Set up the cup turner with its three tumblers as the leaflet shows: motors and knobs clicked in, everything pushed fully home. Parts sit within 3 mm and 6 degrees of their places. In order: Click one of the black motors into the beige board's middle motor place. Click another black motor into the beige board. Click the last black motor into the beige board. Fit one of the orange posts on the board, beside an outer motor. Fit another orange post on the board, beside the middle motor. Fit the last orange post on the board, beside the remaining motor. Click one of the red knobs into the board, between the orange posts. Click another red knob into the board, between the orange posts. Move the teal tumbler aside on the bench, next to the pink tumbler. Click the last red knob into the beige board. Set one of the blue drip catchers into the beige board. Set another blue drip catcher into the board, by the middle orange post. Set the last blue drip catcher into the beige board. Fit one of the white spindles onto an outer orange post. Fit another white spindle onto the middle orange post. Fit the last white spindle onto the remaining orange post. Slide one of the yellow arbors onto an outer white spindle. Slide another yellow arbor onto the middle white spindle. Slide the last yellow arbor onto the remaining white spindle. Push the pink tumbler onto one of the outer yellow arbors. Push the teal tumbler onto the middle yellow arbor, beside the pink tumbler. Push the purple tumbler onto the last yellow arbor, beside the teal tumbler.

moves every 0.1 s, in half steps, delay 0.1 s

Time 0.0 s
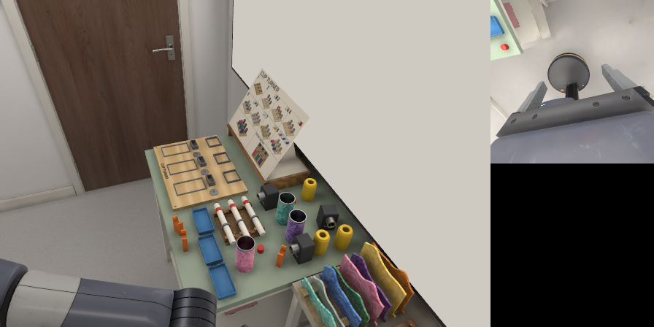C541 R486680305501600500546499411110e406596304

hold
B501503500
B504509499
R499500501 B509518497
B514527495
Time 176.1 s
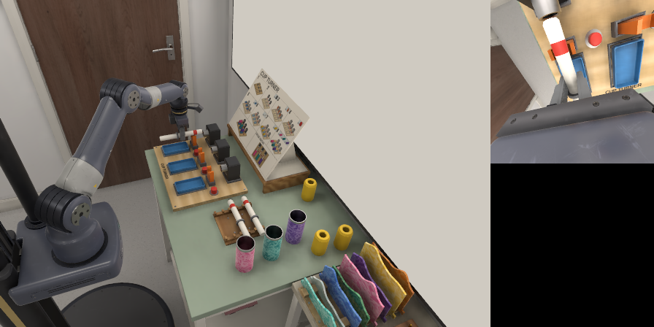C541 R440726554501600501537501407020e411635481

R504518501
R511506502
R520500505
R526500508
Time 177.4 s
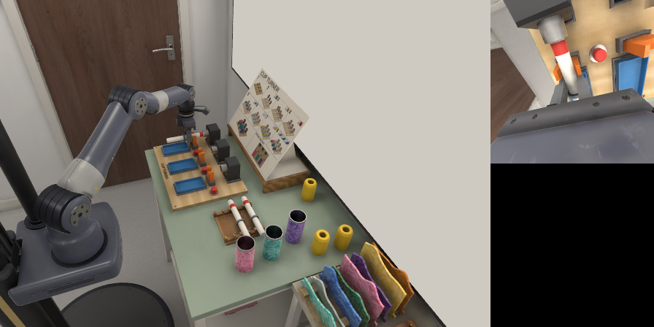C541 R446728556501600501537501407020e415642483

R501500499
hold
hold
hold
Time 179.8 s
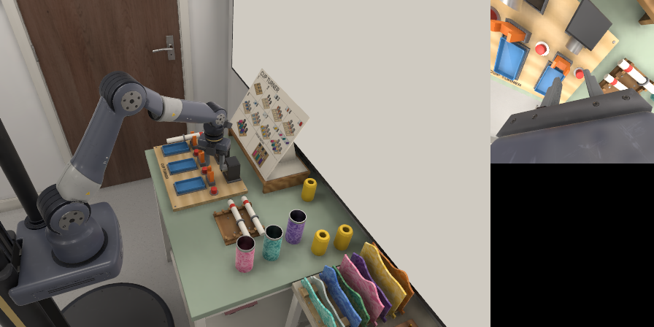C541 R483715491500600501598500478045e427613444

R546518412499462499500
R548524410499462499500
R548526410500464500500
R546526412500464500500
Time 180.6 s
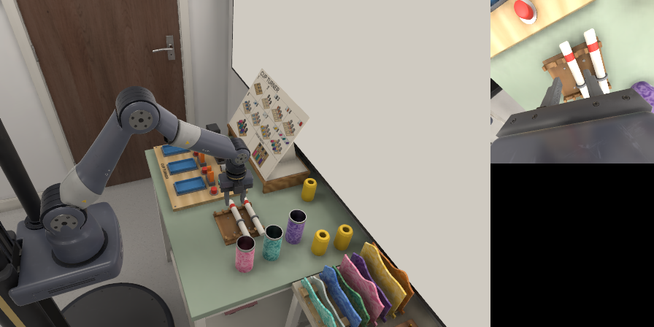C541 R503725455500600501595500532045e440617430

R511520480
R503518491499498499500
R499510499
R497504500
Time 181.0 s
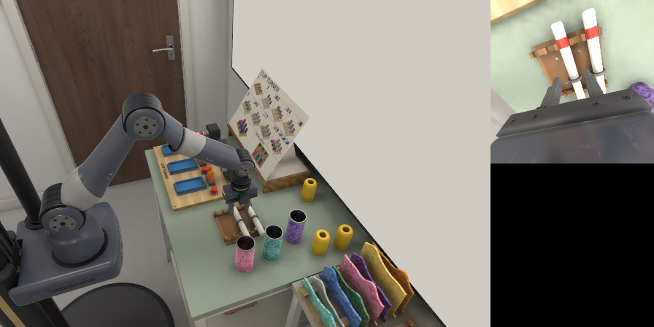C541 R505729451500600501593499537045e442619430

R499502499
R499500499
hold
hold
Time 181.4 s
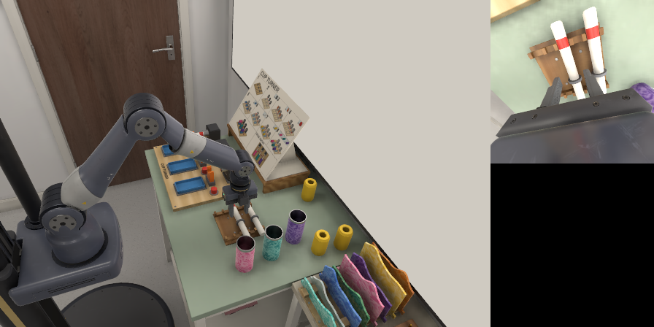C541 R505730451501600500593499537045e442619430

hold
R499508499
R499520499
R500536500500498500500
R500546500
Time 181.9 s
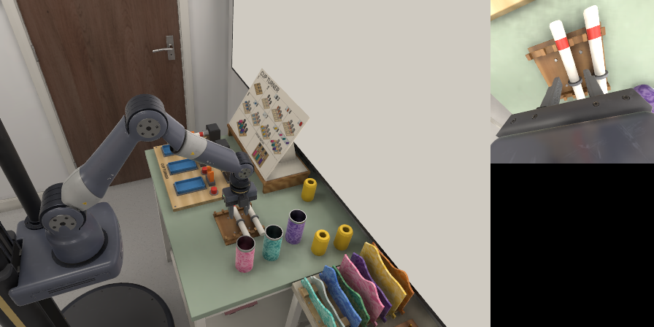C541 R505735451500600500593499537045e444621430

R500538500
R499524499
R497512500
hold
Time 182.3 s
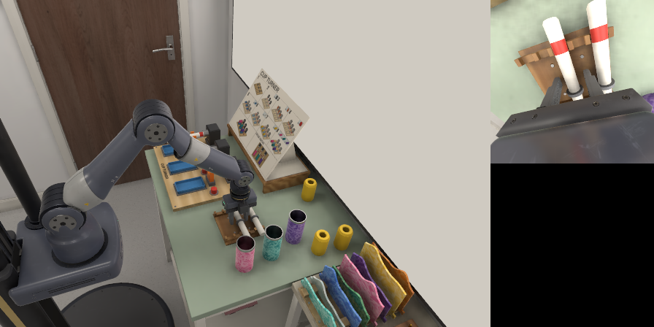C541 R505741452500600500593499537045e447625431

hold
hold
R500498497500500500460
R500498497500500500460
R499498499500500500460
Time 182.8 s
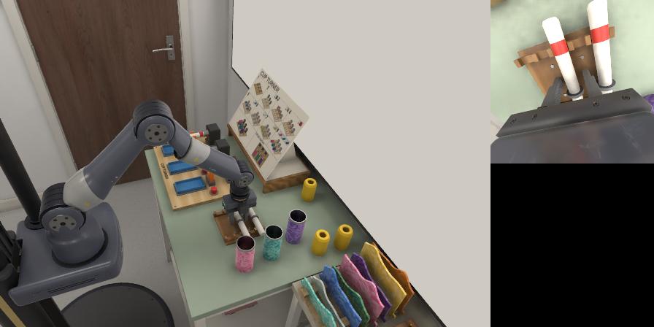C541 R505741452500600500593499537033e447625431

R499498499500500500467
hold
R499498499
R499488499
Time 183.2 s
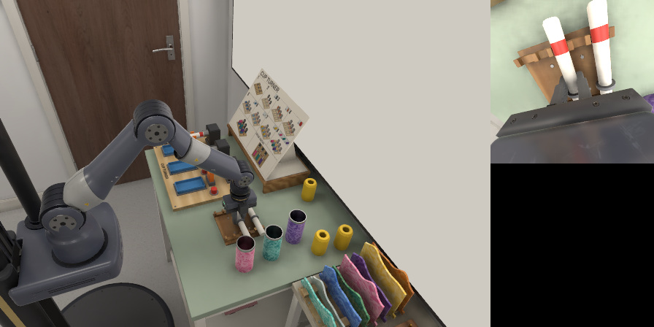C541 R505741452500600500593500537020e447625431

R499470499
R494454503501502499500
R489446512500508500500
R478446526500516500500
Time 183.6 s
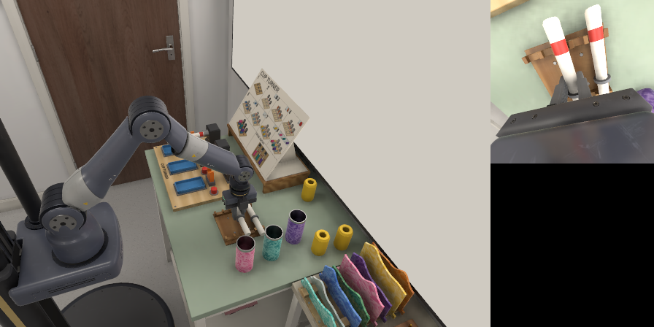C541 R504732453501600501594499535020e443620431

R466456542500526500500
R454460558500538500500
R446458570500544500500
R441456576501548501500
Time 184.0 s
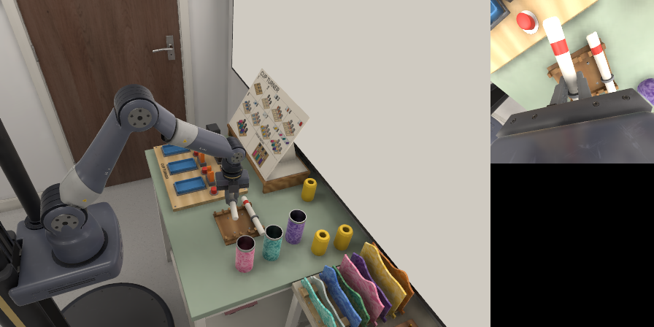C541 R495723465501600500600499509020e434614435

R439458577501550501500
R438464579501550501500
R437472580501550501500
R437476583500552500500
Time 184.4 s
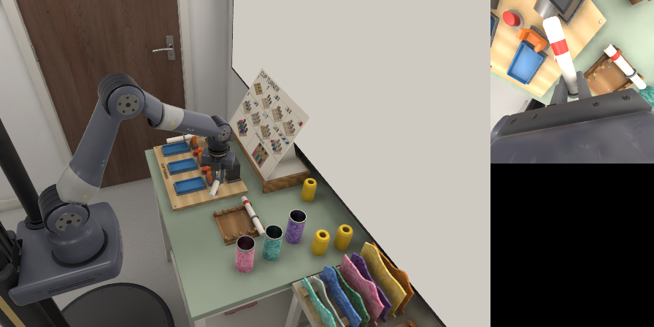C541 R481715483501600501596499471020e424610441

R438480582500552500500
R437486583501554501500
R435492585501554501500
R437500583501552501500
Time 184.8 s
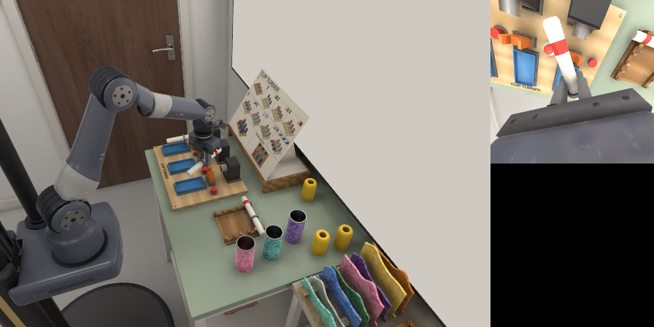C541 R468712502501600500577499436020e418611449

R437506583501554501500
R441508579501552501500
R447508568500544500500
R460510552500534500500
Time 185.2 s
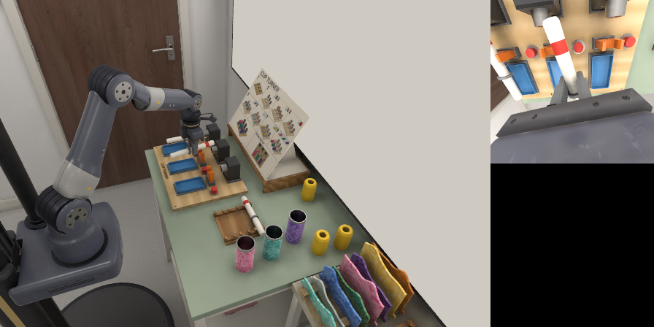C541 R455714520501600500548500412020e414614458

R472516534501522501500
R486518515503512500500
R496520504
R499518499
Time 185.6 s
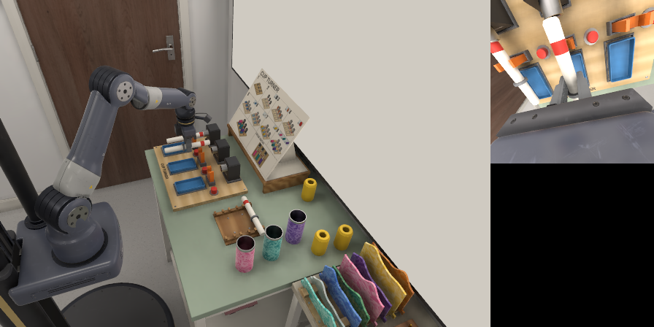C541 R451718525501600501538500407020e413617462

R500512497500500500500
R500504497
R500500497
hold
